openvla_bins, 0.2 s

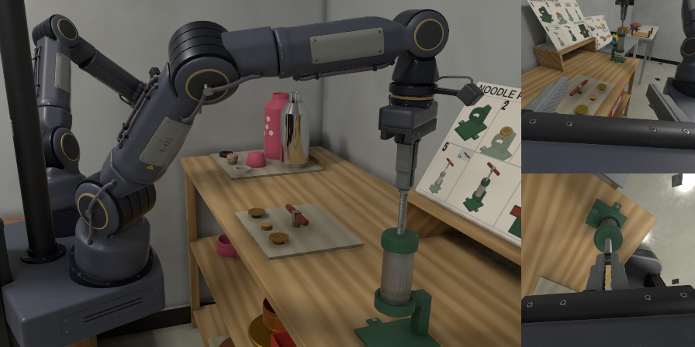R 229 10 803, 0 95 30, -60 24 -77, 7. L -227 -170 1431, 66 34 -67, -75 25 -62, 110. Base. Camera 546, 0 -96 -30

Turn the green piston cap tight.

128 127 128 128 208 153 0 128 128 128 128 128 128 255 128 128 128
